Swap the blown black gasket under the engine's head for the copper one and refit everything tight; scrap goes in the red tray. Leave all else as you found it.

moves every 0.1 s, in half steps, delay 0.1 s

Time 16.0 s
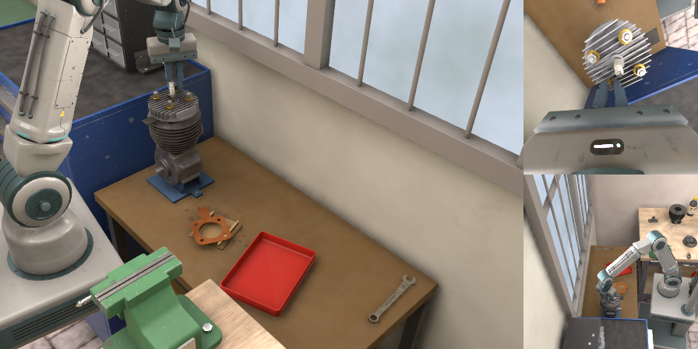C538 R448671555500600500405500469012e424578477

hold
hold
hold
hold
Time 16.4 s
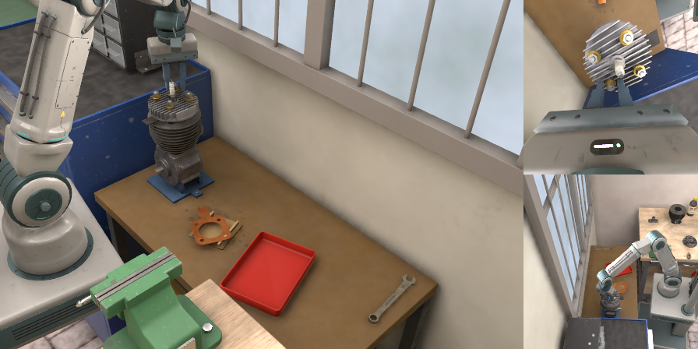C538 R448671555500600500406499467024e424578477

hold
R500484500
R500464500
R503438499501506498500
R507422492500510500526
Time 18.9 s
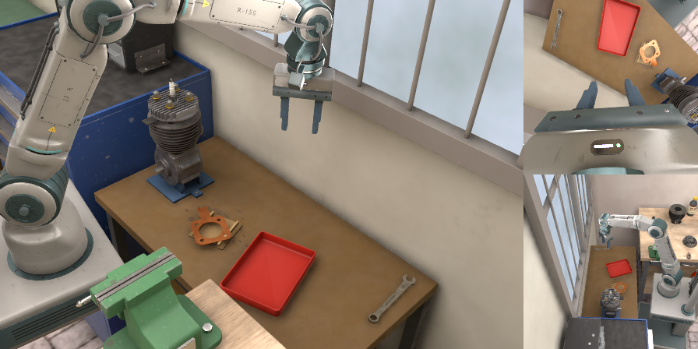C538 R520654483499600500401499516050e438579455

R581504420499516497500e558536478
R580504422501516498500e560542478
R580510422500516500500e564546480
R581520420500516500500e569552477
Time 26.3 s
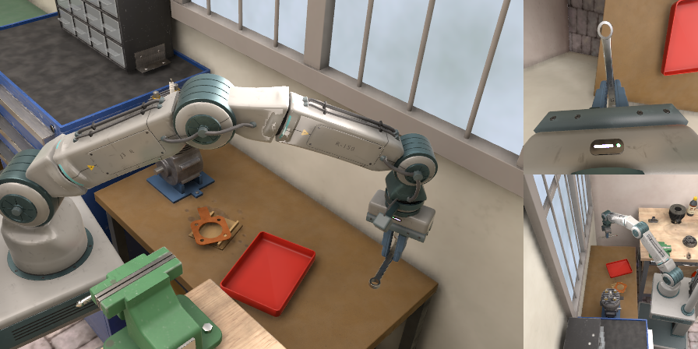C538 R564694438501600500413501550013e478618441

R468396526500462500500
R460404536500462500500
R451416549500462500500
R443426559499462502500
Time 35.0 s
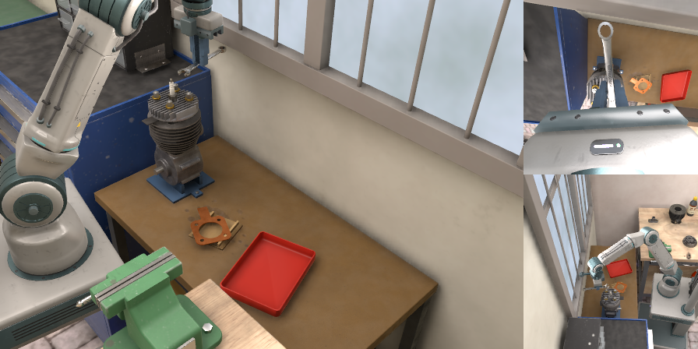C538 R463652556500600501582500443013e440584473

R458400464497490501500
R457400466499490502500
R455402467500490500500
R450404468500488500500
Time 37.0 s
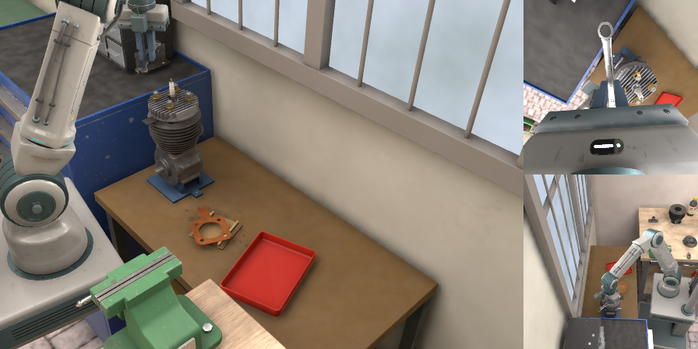C538 R433657562500600500600500491013e431580475

R523568518
R512542509501496498500
R503520503
R500506500500500500500
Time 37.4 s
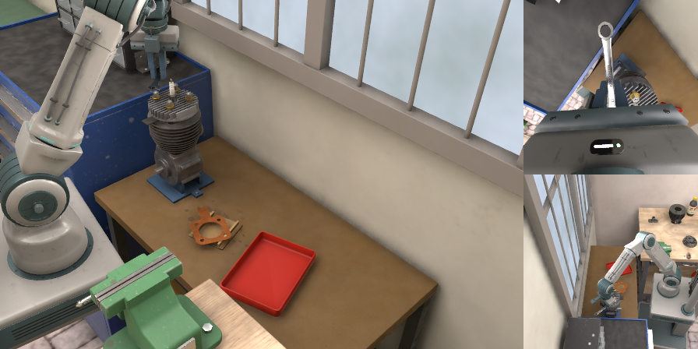C538 R437670565500600500600500495013e439586481

hold
hold
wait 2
R500500496
R501500492
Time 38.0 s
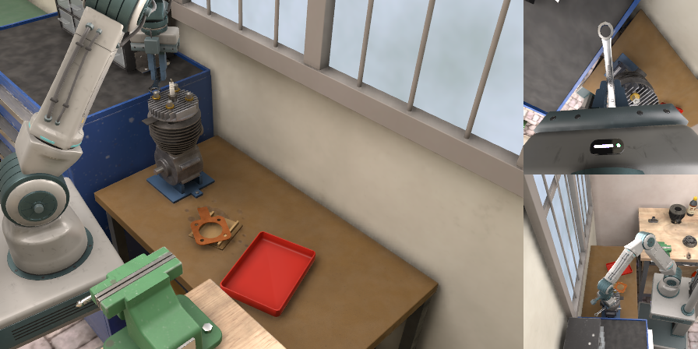C538 R437670565500600500600500495013e439586481

R502502490
R503502486
R503502482
R503500482
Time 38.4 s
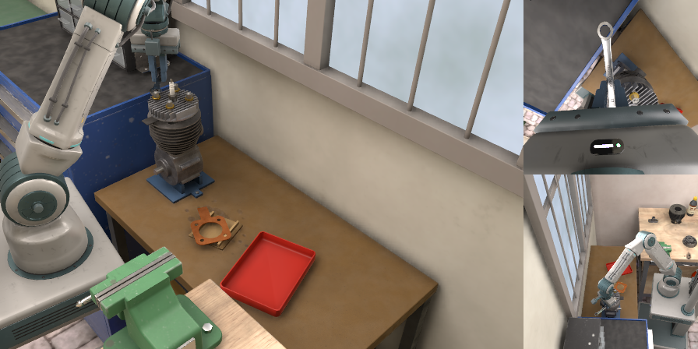C538 R437671564500600500600500495013e439585480

R501500487
hold
R500500496
hold
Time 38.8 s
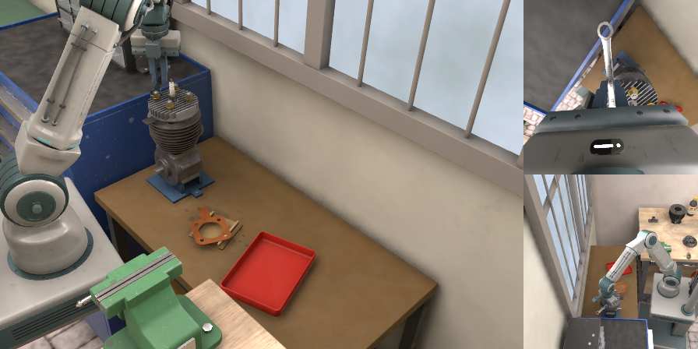C538 R438671562500600500600500495013e438584478

hold
R496500499500494500500
R493500497500486500500
R486498497500476500500
R483498495500472500500
R476500495499464502500
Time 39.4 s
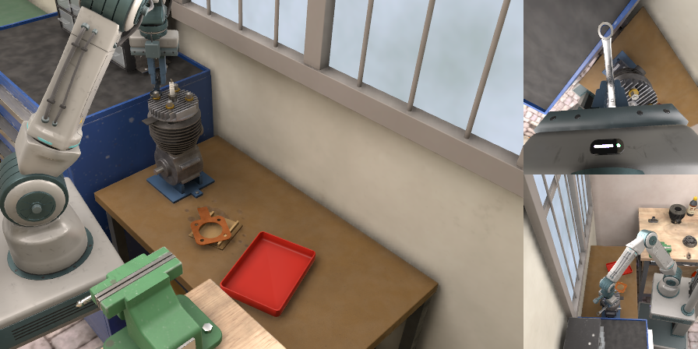C538 R437671561501600500600499502013e438584477

R471500493499456502500
R467498491499452502500
R468498490499454502500
R479498492499468502500e512506496
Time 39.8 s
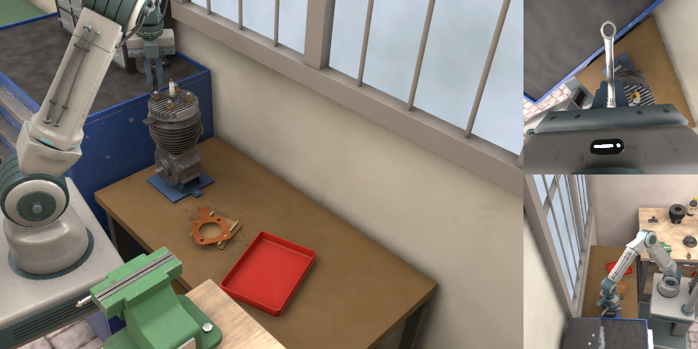C538 R434671561501600500597499525013e439584477

R487500495499482502500e511506498
R493500495499490502500
R497500497
hold
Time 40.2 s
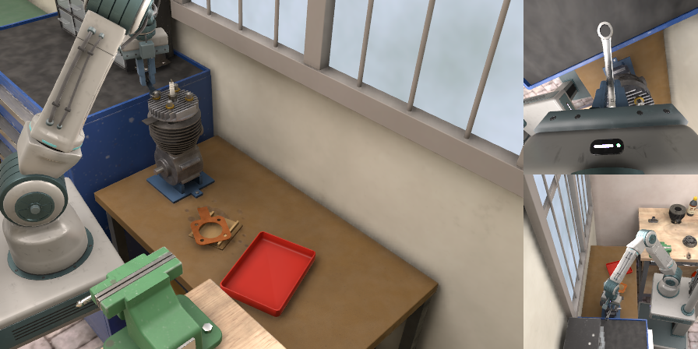C538 R430671560500600501591500542013e440585476

hold
hold
R498498499500500500500
R493500506
R489500511
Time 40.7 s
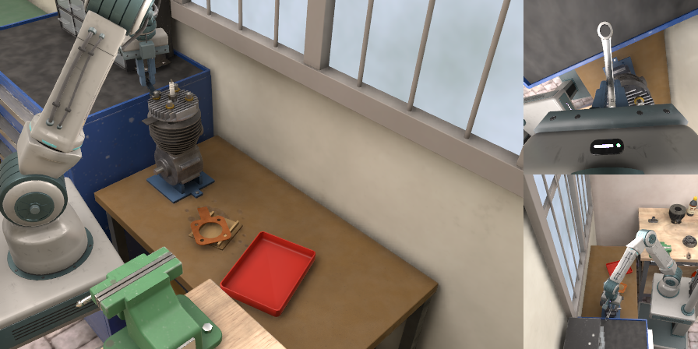C538 R430671560500600500591500542013e441585476

R485500516
R486496514
R491482507
R492464499
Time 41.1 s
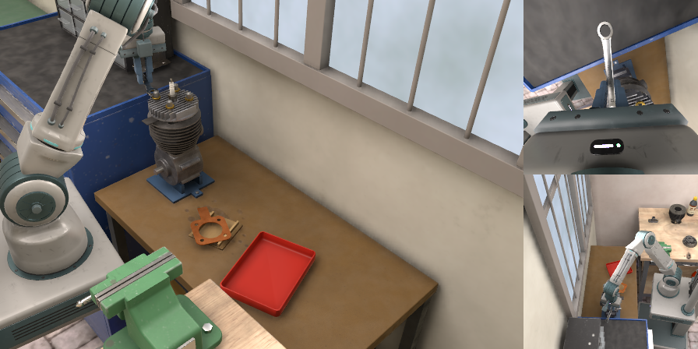C538 R428671562500600500591500542013e440586479

R481440482
R468424466
R467414457
R477416459500502500500e455468450
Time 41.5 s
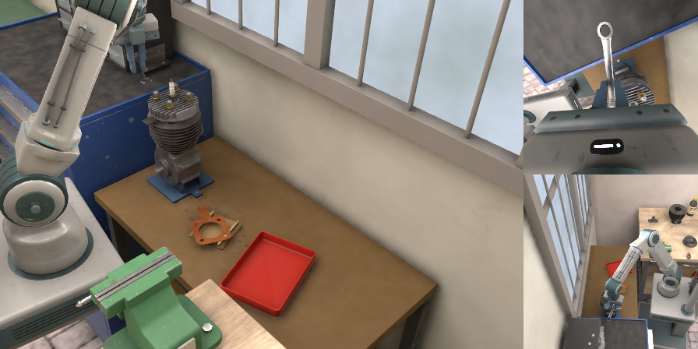C538 R425662561500600501591500542013e435581474

R495434470497516501500
R509458482497534501500
R522478493500554500500
R533490498500568500500
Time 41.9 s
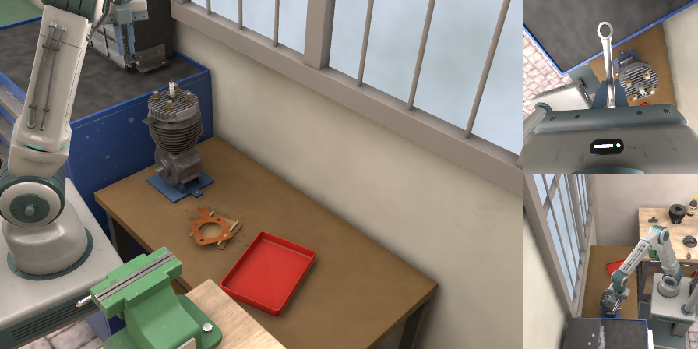C538 R422647553500600500594500535013e426576466

R549496502500576500500
R562500505500580500500
R571500506500582500500
R569498505500582500500e519508512
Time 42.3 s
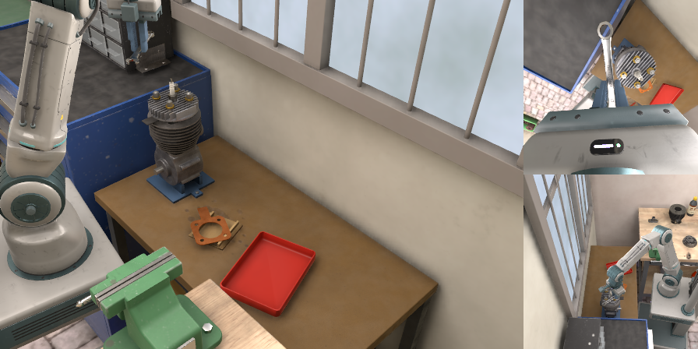C538 R431645553500600500598500480013e423575466

R562500505500580500500
R556502505500578500500
R546508507500574500500
R542514512500566500500
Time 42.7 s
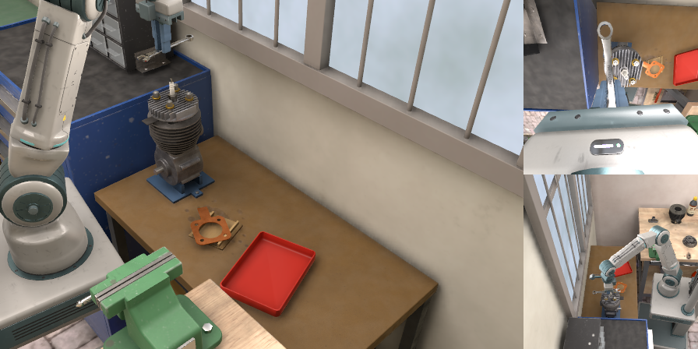C538 R444645554500600500572500430013e426576468

R550534520499542502500
R559552530500518500500
R565572538
R559580542
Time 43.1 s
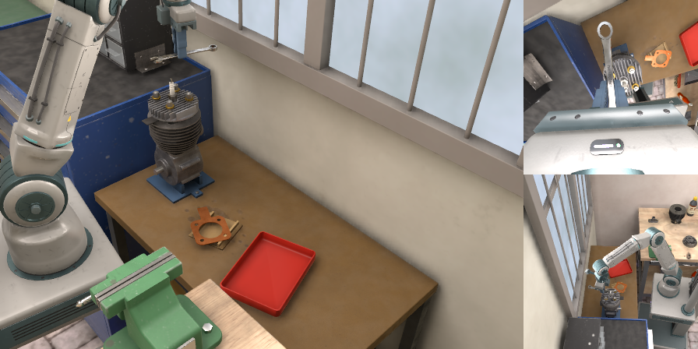C538 R455652558500600500546500411013e432580474

R546578535e556546539
R532566528
R518542515
R505520504
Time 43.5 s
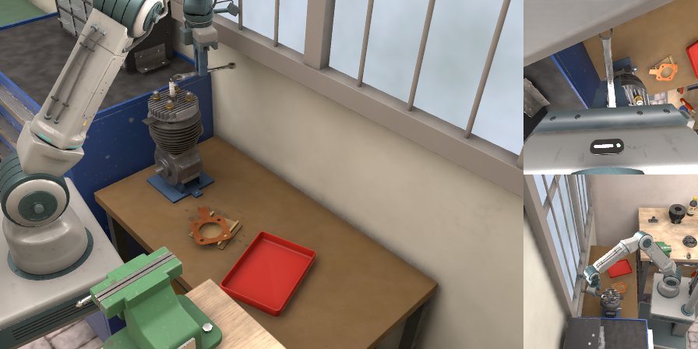C538 R464666565500600500546500411013e443589482

R498506499
hold
hold
hold
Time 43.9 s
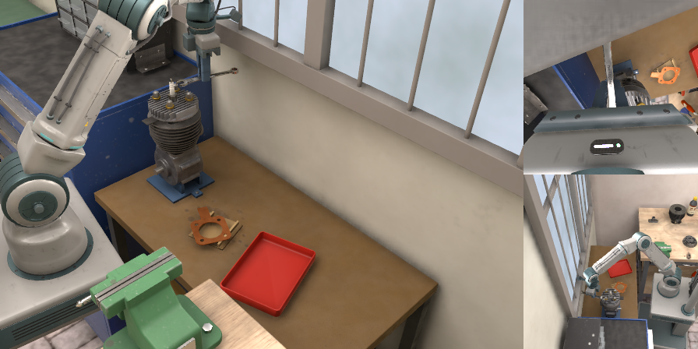C538 R465670566500600500546500411013e444590483

hold
R497500497
R494500493
R491502490
R491502490
R489502489499500502500
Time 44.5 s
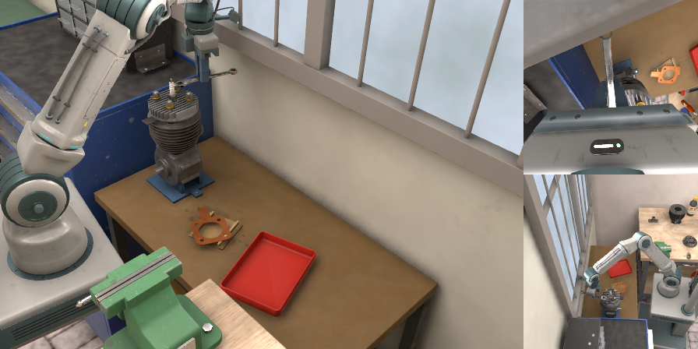C538 R465670565501600501546500411013e443589482

R493500491
R493502491
R494500493
hold
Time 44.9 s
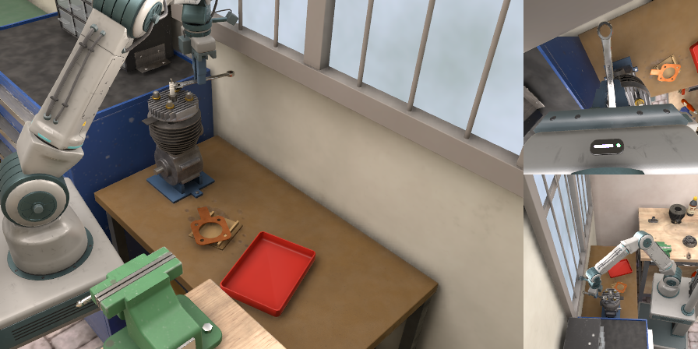C538 R463671563500600500546500411013e443588480

hold
hold
R499500504500494500500
R495500507500486500500
R492500510500476500500
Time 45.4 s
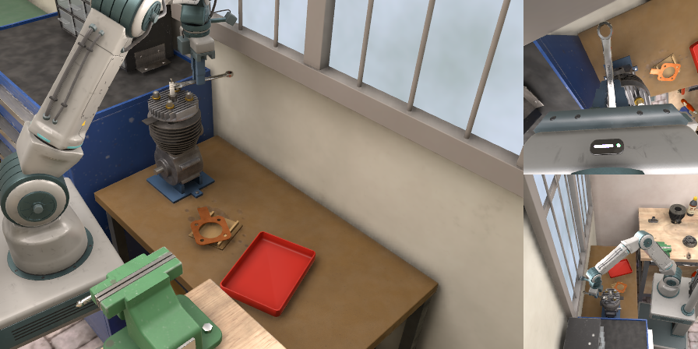C538 R462671563500600500546500411013e442588480

R490500513500470500500
R487498516502462501500
R483498521502456501500
R479498522504454501500
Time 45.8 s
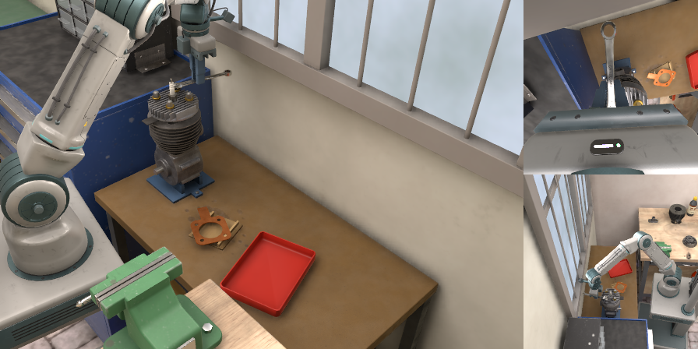C538 R461671564500600499559499419013e443589482

R477498521504454501500
R483500511502468501500
R489500506500480500500
R495500502500490500500
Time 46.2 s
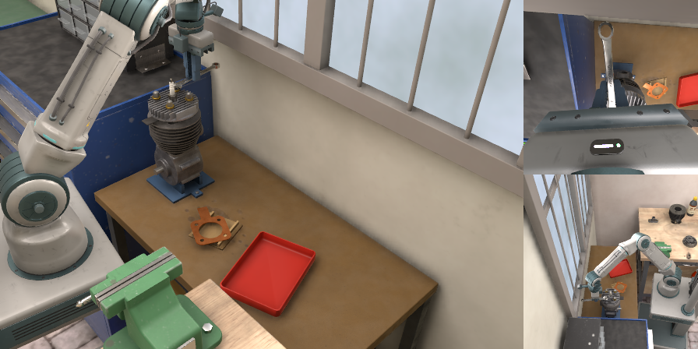C538 R458671568500600500579500438013e444591483

hold
hold
hold
hold
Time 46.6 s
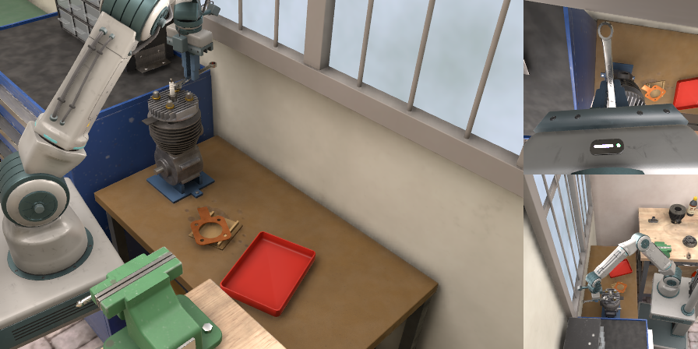C538 R457671568500600500582500442013e445591484

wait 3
R501498496500504500500
R504500495500508500500
R507500503500508500500
R508500512
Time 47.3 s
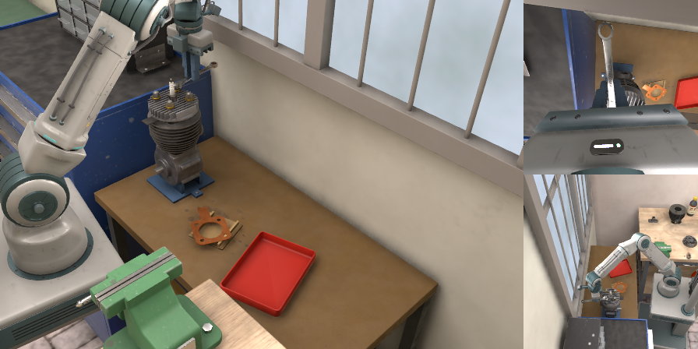C538 R458671568500600500580500440013e444591483

R510500519
R508498518
R505484510e507508505
R498466499
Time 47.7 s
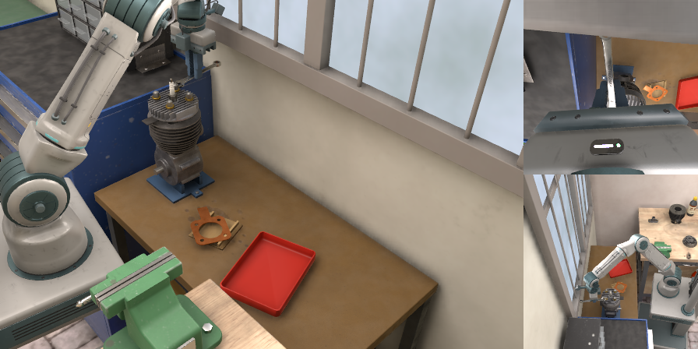C538 R459671571500600500579500438013e445593486

R483444483
R467430464
R458420447
R459420439499502502500
